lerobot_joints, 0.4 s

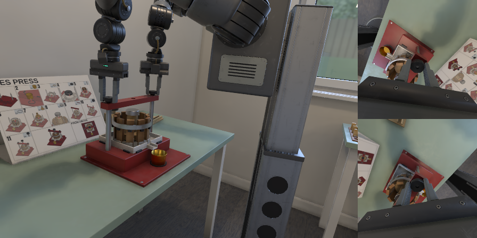R joints 114 8 -114 127 -60 7 87, 384 -85 1005, 0 0 -100, -87 -49 0, 32. L joints 115 17 -121 118 -58 10 -79, 453 140 1004, 0 0 -100, 100 6 0, 32. Torso joints 776. Base. Camera 47 844 1174, 22 -94 -27, -96 -25 9
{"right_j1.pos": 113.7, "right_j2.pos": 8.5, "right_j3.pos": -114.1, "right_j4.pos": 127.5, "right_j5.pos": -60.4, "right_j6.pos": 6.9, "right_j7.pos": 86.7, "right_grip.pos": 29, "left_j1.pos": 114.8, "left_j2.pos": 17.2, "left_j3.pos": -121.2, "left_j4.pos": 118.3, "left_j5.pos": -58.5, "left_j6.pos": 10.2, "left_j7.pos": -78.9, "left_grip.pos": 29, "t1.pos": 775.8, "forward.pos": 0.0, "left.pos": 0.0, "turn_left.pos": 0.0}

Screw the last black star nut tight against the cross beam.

{"right_j1.pos": 113.9, "right_j2.pos": 8.3, "right_j3.pos": -114.3, "right_j4.pos": 127.4, "right_j5.pos": -60.0, "right_j6.pos": 7.0, "right_j7.pos": 88.8, "right_grip.pos": 0, "left_j1.pos": 114.9, "left_j2.pos": 17.1, "left_j3.pos": -121.3, "left_j4.pos": 118.6, "left_j5.pos": -58.3, "left_j6.pos": 10.2, "left_j7.pos": -81.1, "left_grip.pos": 0, "t1.pos": 775.7, "forward.pos": 0.0, "left.pos": 0.0, "turn_left.pos": 0.0}
